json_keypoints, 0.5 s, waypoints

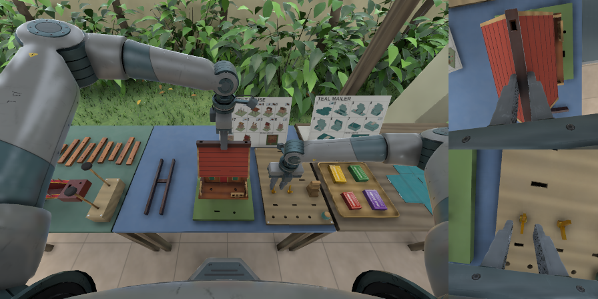R 490 -246 850, 0 0 -100, 0 -100 0, 35. L 551 -1 1080, 0 0 -100, -100 1 0, 16. Base. Head 0 50. Camera 134 -2 1549, 64 0 -77, 0 -100 0
{"right": {"points": [490.4, -246.2, 969.5, 490.4, -218.7, 849.5, 490.6, -273.5, 849.5]}, "left": {"points": [551.3, -1.0, 1200.2, 533.3, -0.3, 1080.3, 569.0, -0.7, 1080.2]}, "base": [0.0, 0.0, 0.000], "head": [0.000, 0.872]}

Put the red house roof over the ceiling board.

{"right": {"points": [490.4, -245.9, 969.7, 490.3, -218.5, 849.7, 490.6, -273.2, 849.7]}, "left": {"points": [551.9, -0.7, 1177.4, 541.5, -0.2, 1057.4, 562.0, -0.4, 1057.4]}, "base": [-0.2, 0.0, 0.000]}
